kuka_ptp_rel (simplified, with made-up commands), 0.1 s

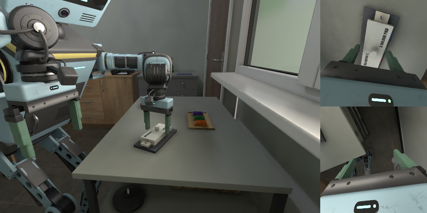R joints 135 66 -87 131 102 -97 66, 390 -276 153, 0 0 -100, 0 -100 0, 110. L joints 122 17 -93 91 89 -86 -28, 518 31 44, -1 -1 -100, -98 21 0, 76. Torso joints 310. Base. Camera 697 -515 320, -28 91 -31, 96 29 -2

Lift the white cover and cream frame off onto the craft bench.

R: PTP_REL {A1 0.24, A2 -0.05, A3 0.18, A4 -0.06, A5 0.25, A6 -0.20, A7 0.05}
L: PTP_REL {A1 0.43, A2 0.00, A3 -0.94, A4 0.00, A5 0.32, A6 0.86, A7 0.00}
SET_torso({t1 -1.8})
